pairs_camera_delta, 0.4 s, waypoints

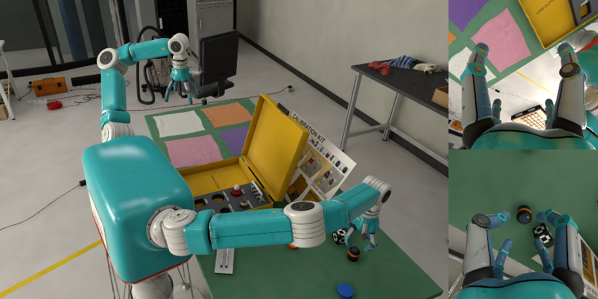R 439 295 1096, 1 83 56, -35 -53 77, 59, tips 0 -36 123, 36 0 123, 0 36 123, -36 0 123. L -172 -225 1401, 1 83 56, 52 47 -71, 126, tips 0 73 123, 73 0 123, 0 -73 123, -73 0 123. Base. Camera 952, -1 -83 -56

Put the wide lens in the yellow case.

R: position x=-1 y=+13 z=+10 rotation rx=+0.0 ry=+0.1 rz=-0.1 grip=-1 thumb thumb_x=+0 thumb_y=+0 thumb_z=+0 index index_x=+0 index_y=+0 index_z=+0 middle middle_x=+0 middle_y=+0 middle_z=+0 | L: position x=+0 y=+0 z=+0 | base forward=+0 left=+0 turn_left=+0.0
